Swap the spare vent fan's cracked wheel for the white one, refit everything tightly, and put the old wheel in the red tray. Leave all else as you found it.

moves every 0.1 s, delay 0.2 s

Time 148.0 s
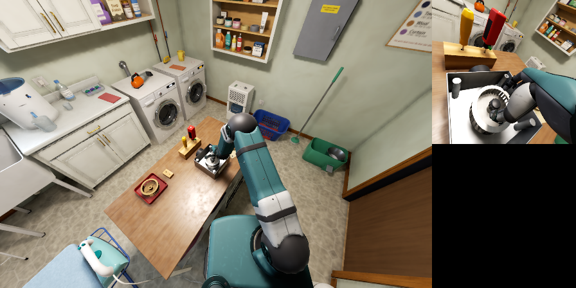C551 R495712395483599501488497599030t515518624i515582626m506544574e522581333

R498500499506486490500t500501500i500495500
R498501499506486490500t500499500i500499500
R498501499506486490500t501505500i501492499m500500499
R498501498506486490500t500502500i500498500m500499500
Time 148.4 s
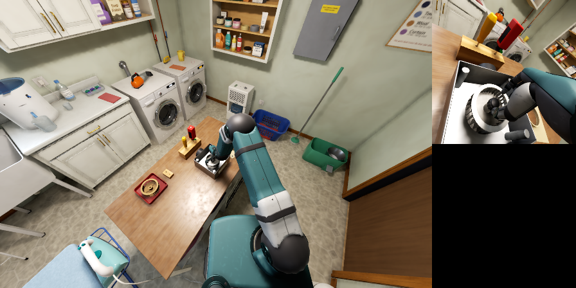C551 R495712395498600508466491593024t515520624i515574626m506544574e520581333

R498501498507486490500t501509498i501491498m500500499
R498501499507486489500t499500500i499502500m500500501
R498501499506486489500
R499501498506487489500t499496501i499505501
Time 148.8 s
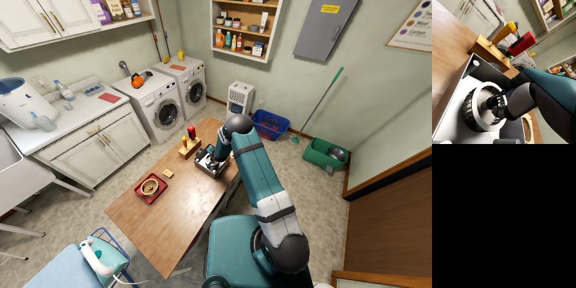C551 R494713394511598519445490583015t516525624i516567625m506543573e519582332

R499501498507487489500
R499502498507487489500t500499500
R499502498507487489500
R498502498507487489500
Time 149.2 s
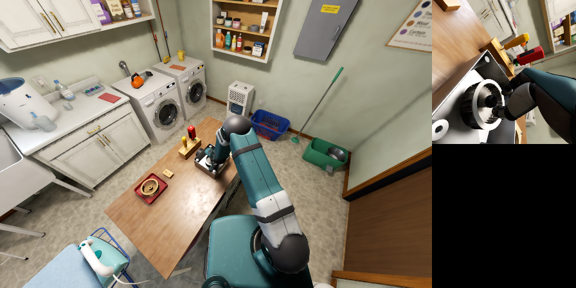C551 R494713394521592532427493568020t515522624i515572625m506544575e517582332

R499501498507487489500
R500502498507487489500
R500502499508487489500
R500504498507488490500
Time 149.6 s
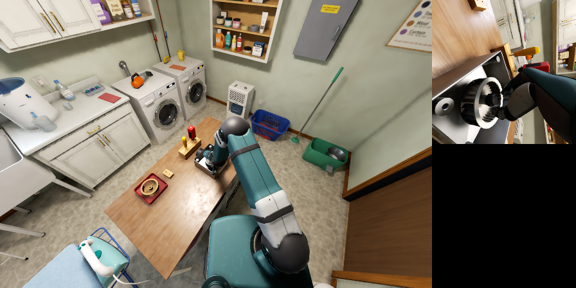C551 R494713394528584547415500552021t515522624i515572625m506544575e516584332

R499508498506491491500
R499510499504494494500
R500512500
R500510500
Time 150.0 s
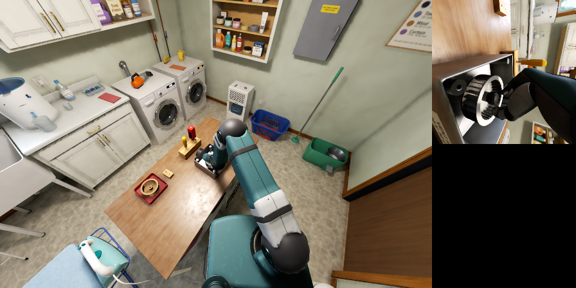C551 R494716394531574560408508538021t515522624i515572625m506544575e515587333

hold
R500501499500500500500
hold
hold
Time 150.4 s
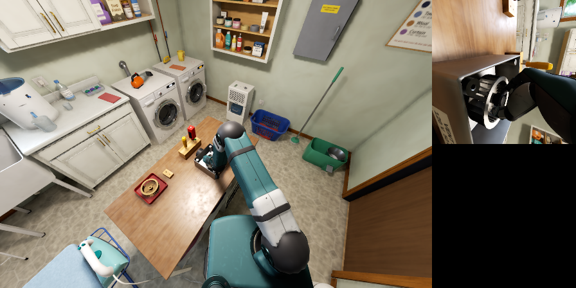C551 R494719394531573561407509537021t515522624i515572625m506544575e514590334

R500500501499501501500t500505500i500495500
R500499501497502501500
R500499501497502501500i500495500
R500499500497502501500t500503499i500496499m500500499
R500500500497502501500t501510497i501490497m500500498
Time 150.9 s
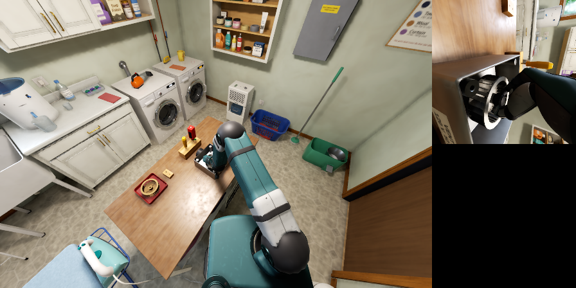C551 R494719394531575558408509538015t515526624i515568626m506544575e514589334

R500500501495504503500t502518495i503482494m500500497
R501498504485515509500t502522493i503479492m500500497
R501497506476528516500i503480493m500500497
R502497506475536520500i503480493m500500497
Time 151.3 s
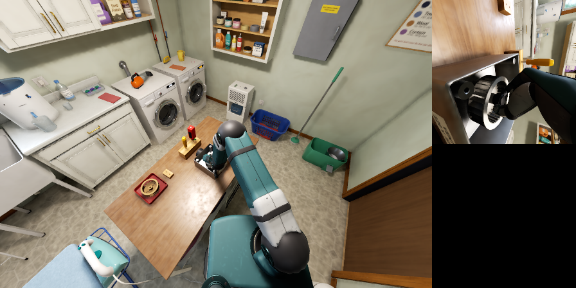C551 R494719394532581550411508544012t514528624i515565625m507544572e515587333

R503498506479539521500m500500497
R504499505483540522500m500500497
R505499503487542523500
R505500501491542524500t503520494m500500497
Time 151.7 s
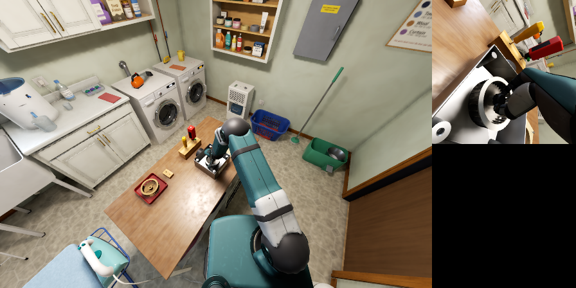C551 R494719395518598503444508582011t515528624i515565624m507544568e519586334

R505500500495541525500t502519494i503481494m500500497
R506501498499541528500t503518495i503482495m500500497
R506502497503539530500t503517495i503483495m500501498
R505504496508535533500t503516496i503485496m500501498
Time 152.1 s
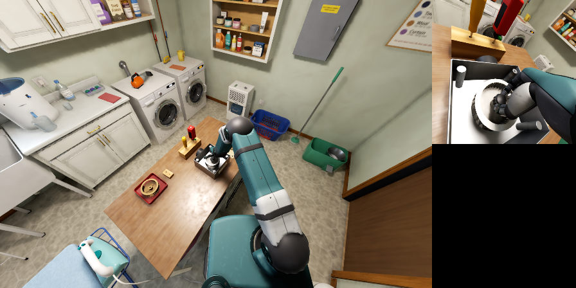C551 R495719395477597492501508600011t514528624i515565625m507544565e522586335

R505504495511530533500t502513497i502487497
R503503496508517521500t502511497i501490497
R501501499503506508500t502509498i500491498
R500500500t502507498i501493498
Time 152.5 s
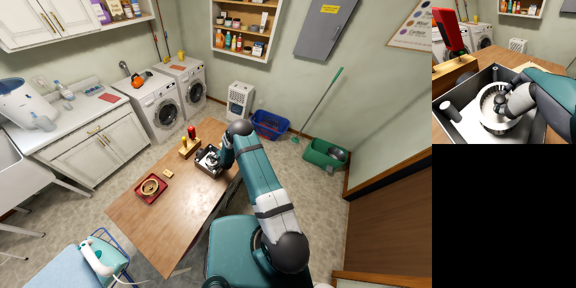C551 R495719395441578520542508591012t514528624i516565625m507545563e522592338

Rt502506499i501494499
Rt502504499i501496499
R500500500500499499500t500502500i499498500
R499500501498496495500t500499500i500501500
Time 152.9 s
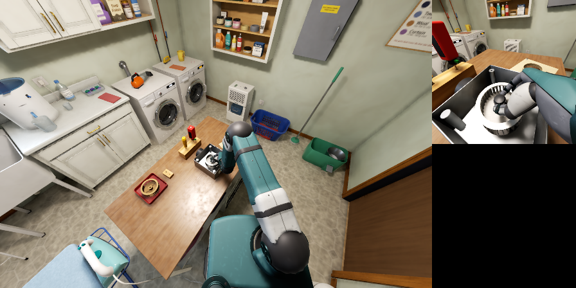C551 R495719394437574525546509588013t515527624i516566625m507545563e522594338

R497498503493486482500t500497500i500503500
R495497504490474471500t500496500i500505500
R495496504491465467500
R495497503495461468500m500499503
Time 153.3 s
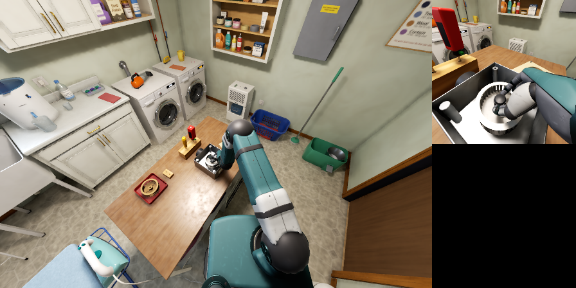C551 R495719395454589507528507596017t515524624i515569625m507545563e522589336

R494497502500459471500m500499506
R494498500504457473500t500499500m500500507
R494499498508457475500m500500506
R495501497512457477500m499500506
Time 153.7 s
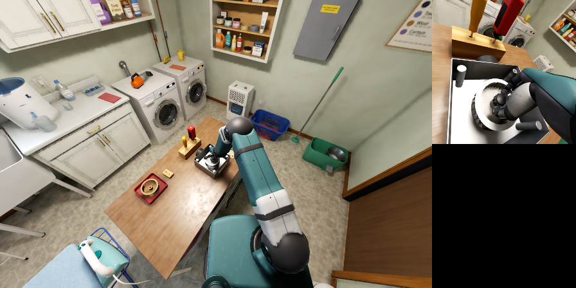C551 R494719395495599491477508597020t515523624i515571626m507544567e521586335

R496501496517458478500m499500502
R497502494522460478500m500500502
R499503493527463480500m500500502
R500504493529468482500m500500502
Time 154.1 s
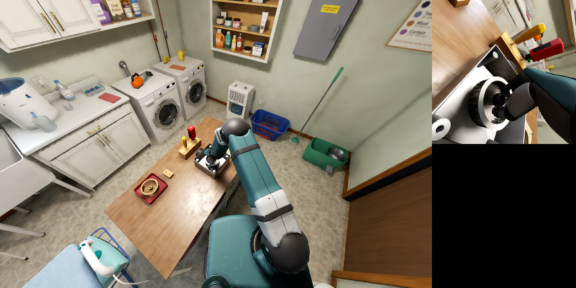C551 R494719395530592527421508561021t515522624i515572626m506544572e517586333

R500502495519482489500
R500501498507494496500
hold
hold
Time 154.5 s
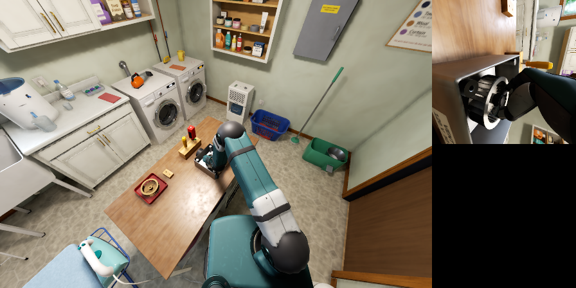C551 R494719394531574560408509537021t515522624i515572626m506544574e514590334

R500499500499501501500t500505500i500494500
R500499501498502501500
R500500501497502501500
R500500501497502501500i500496499
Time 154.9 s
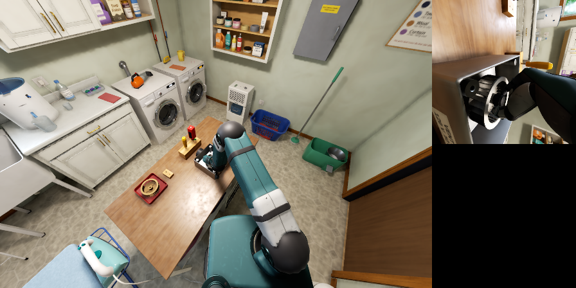C551 R494719394531575559408509538015t515525624i515568626m506544574e514589334

R500499500497502501500t501510498i501488497m500500498
R500499501495504503500t502518495i503481494m500500497
R501499504485515509500t502518495m500500497
R502497506476528516500t502516495i503484495m500500497
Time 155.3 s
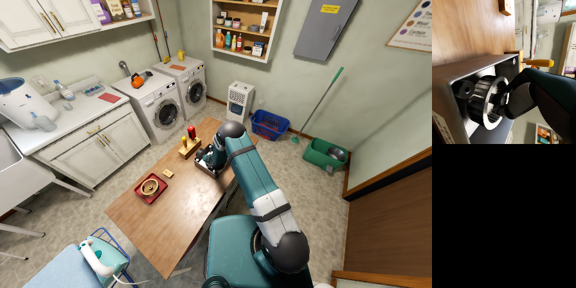C551 R494719394532579553409509542012t515527624i515565625m506544572e515588333

R502497506475536520500t502513497i502487496m500500497
R503499505478538520500t501511498i501488497m500500497
R504499504483540521500t501510498i500489497m500500497
R505499503487542523500t502509498i501490498m500500497
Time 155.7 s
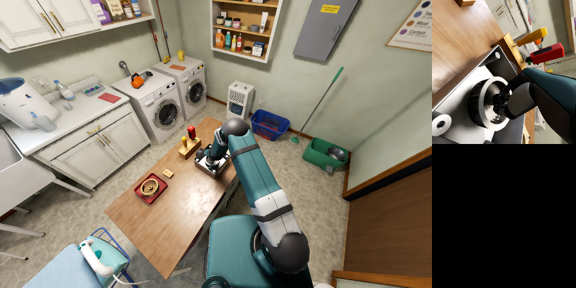C551 R494719395522597508437508577012t515527624i516565625m506544569e518586334

R505500501492543524500t502506498i501493498m500500497
R506501500495542526500t501505499i501494499m500500497
R506501498499541528500t501504499i500495499m500500499
R506502497503539530500t501503499i500496499m500500501
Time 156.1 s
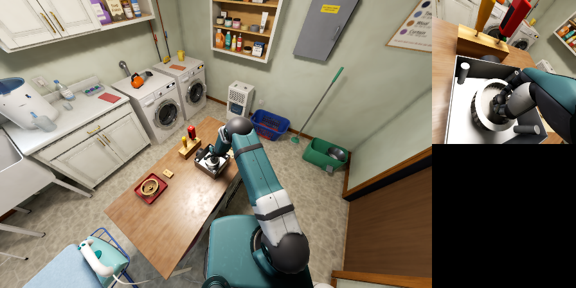C551 R494719395483598491493508599013t515527624i515566626m506544565e521586335

R505504496508535532500t502503500m500500503
R505504495512530533500t502502500i500497499m500500504
R503502496509518521500t502505499i501495499
R501501498503506508500t502507498i501492498m500500501
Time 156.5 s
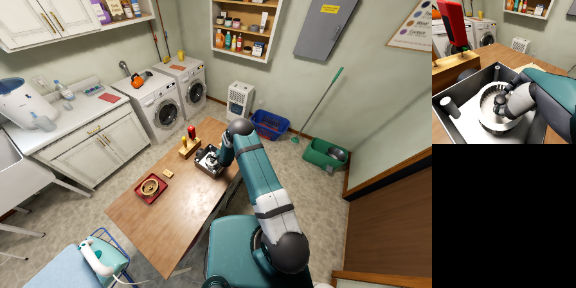C551 R495719395441579520542508591014t515526624i515566626m506544567e522592338

Rm500500498
Rt501507499i501491498
Rt501506499i501492498
R500499500500499499500t500502500i500497500m500500501
R500499501498496495500t500499500i500502500m500500502
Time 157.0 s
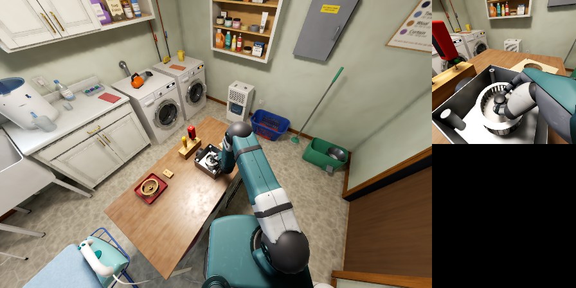C551 R495719394437574525546509589013t515527624i515566625m507544566e522594338

R497498503494486482500t500497500i500504500
R496497505490474471500t500496500i500505500
R495496504491466467500
R495496503495461468500m500500502
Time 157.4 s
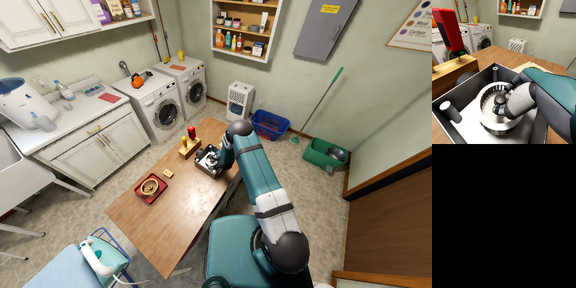C551 R495719395454589507528507596017t515524624i515570626m507544568e522589336

R494497502500458470500m500500504
R494499500504457473500m500500504
R494500498508457475500
R495500496512457477500t500499500m500500502
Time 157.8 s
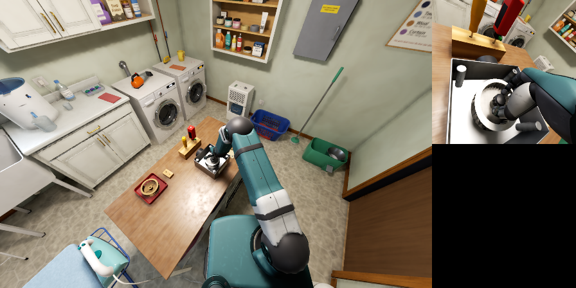C551 R494719395501600492470508595020t515523624i515572626m507543572e520586335

R496501495517458478500m500500502
R497502494521460479500
R499503494527463480500
R500503493530468482500
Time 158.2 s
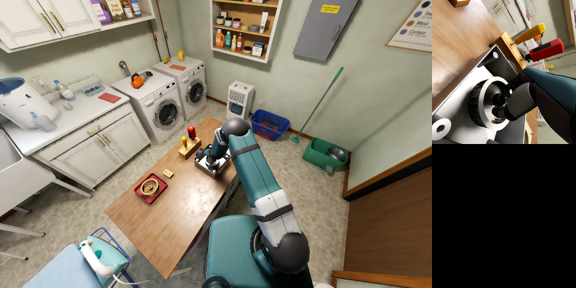C551 R494719394530592527421508561021t515522624i515572626m507543574e516586333

R500502495519482489500
R500501498507494496500
hold
hold
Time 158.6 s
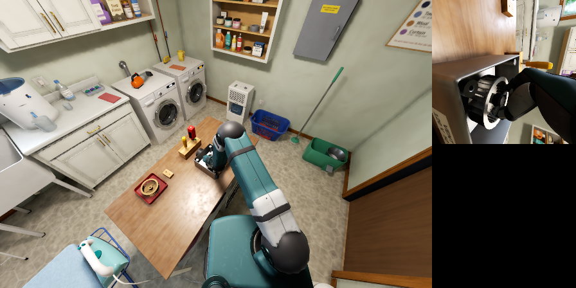C551 R494719394531573560408509537021t515522624i515572626m507543574e514590334

R500500501499501500500t500505500i500494500
R500500501498502501500
R500499501497502501500t500505500
R500499500497502501500i500495499
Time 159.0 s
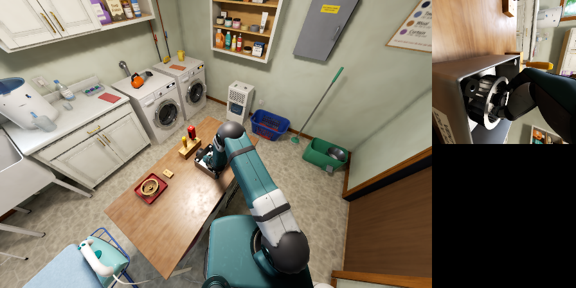C551 R494719394531574559408509538015t515525624i515568626m507543574e514590334

R500499500497502501500t501510498i502488497m500500498
R501499501495504503500t502516495i503482494m500500497
R501499504485515509500t501513496i502486496m500500497
R501498506475528516500t501509498i501490497m500500497
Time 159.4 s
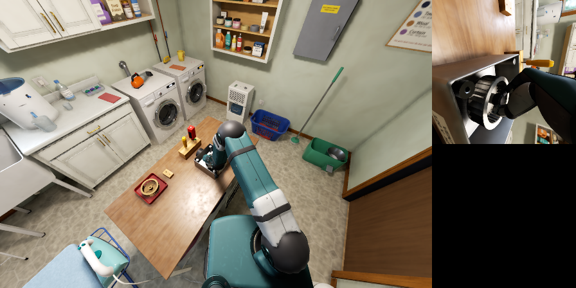C551 R494719394532578553409509541012t515527624i516565625m507543572e515588333

R502497506475536520500m500500497
R503498505479539521500t501511498i501489497m500500497
R504499504483541522500t501510497m500500497
R505499503487542523500t501509498i501490498m500500497
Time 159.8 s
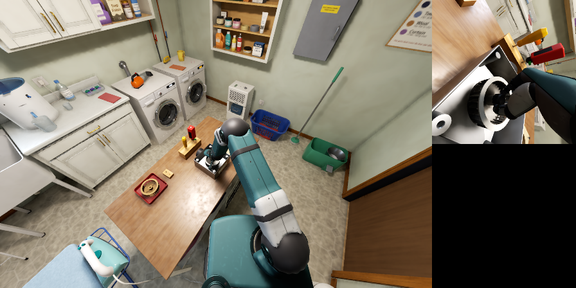C551 R494719395522597508437508578012t515527624i515565625m507544569e518586334

R505500501491542524500t502508498i502492498m500500497
R506500500495542526500t501507498i501492498m500500497
R506501498499541528500t502505499i501494498
R506502497503539530500m500501498
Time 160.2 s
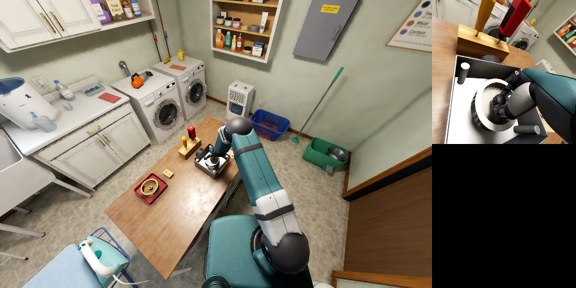C551 R494719395489599490486508599012t514527624i515565625m507544565e520586335

R505503495508535533500t502507499i501492498
R505504495511529532500t503512497i502488497
R504503496508517521500t503516496i503484495
R501501498504506508500t502515496
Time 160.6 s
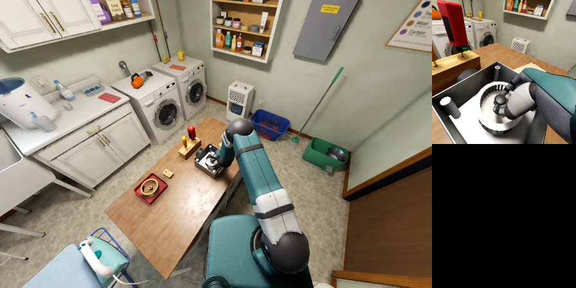C551 R495719395442579519541508591013t515527624i515566625m507545563e522592337

Rt502514497i502485496
hold
Rt502510497i501489497
R500499500499499499500t500503499i500496499
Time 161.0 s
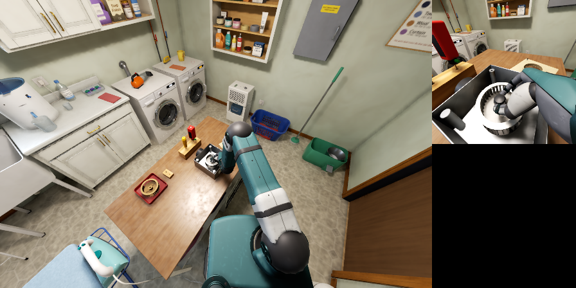C551 R495719394437574525545508589012t515528624i516565625m507545563e522594338

R499499501498497495500t500499500i500501500
R497498503494486483500t500497500i500503500
R495497504490474471500t500496500i501504500
R495496504491465467500t500497500
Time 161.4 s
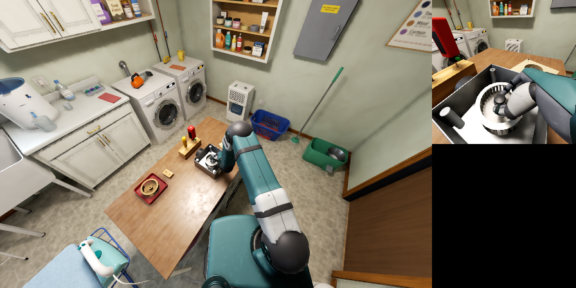C551 R495719395445582516538507592015t515526624i516567625m507545563e522591337

R495497503495461468500i500502500m500499503
R494497502500458471500t500499500i499502500m500500506
R494498500504457473500m500500506
R495499499508457475500m499500506
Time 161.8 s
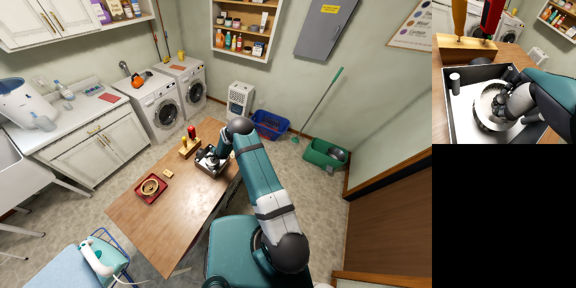C551 R495719395489599491485508599019t515523624i516570625m507544566e521586335

R495500497512457477500m499499505
R496501495517458478500m500499504
R497502494521460479500m500500502
R498503493527463480500m500500502
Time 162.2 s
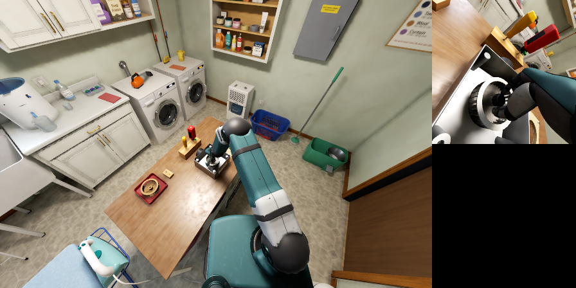C551 R494719395526596515430508571020t515523624i516572625m506543573e517586334

R499504493529468482500
R501502495520482489500
R501501498508494496500
hold
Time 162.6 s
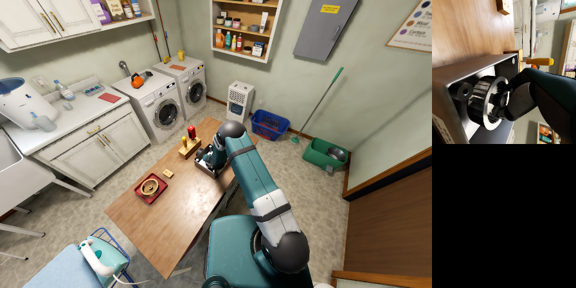C551 R494719394531574560408509538020t515523624i516572625m506543574e514590334

hold
R500500501498501501500t501504500i500495500
R500499501497502501500
R500499501497502501500t500504500i499495500
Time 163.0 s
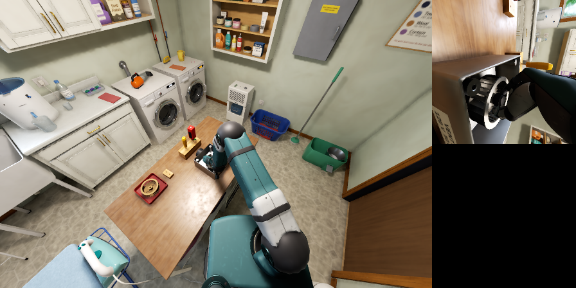C551 R494719394531574560408509537019t515523624i516571626m506543574e514590334

R500500500497502501500t500502500i500497499
R500500500497502501500t501510498i501490497m500500498
R500499501495504503500t502518495i503482494m500500497
R501498504485515509500t502522493i503479493m500500497
